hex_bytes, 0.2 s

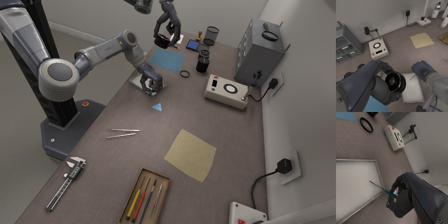R 17 562 585, 3 93 -36, 100 -4 -5, 0, tips 18 35 107, 19 54 109, 7 45 64, -10 43 57, -22 42 52. L 41 384 738, -33 91 -26, -92 -24 31, 54, tips 15 -12 124, 24 -82 126, 6 -80 125, -10 -43 56, -22 -41 51. Camera 596, 12 75 65, 99 -16 0

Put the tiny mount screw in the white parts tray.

7F77FD809800800800FFF800800800800800800800800800800800800800800800800800800800800800974800800800800800800800800800800800800800800800
